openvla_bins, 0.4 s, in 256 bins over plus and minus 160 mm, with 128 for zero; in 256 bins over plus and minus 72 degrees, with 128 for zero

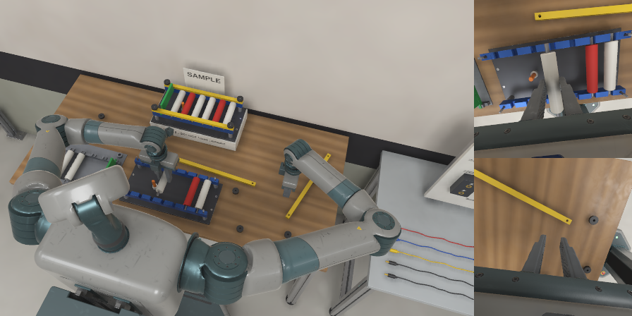R 188 118 1450, -2 52 85, -28 82 -50, 30. L -274 73 1483, -2 52 86, 96 25 -13, 27. Base. Camera 2235, 1 -52 -86

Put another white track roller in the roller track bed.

129 128 128 128 128 128 60 157 143 138 128 128 128 0 128 128 128
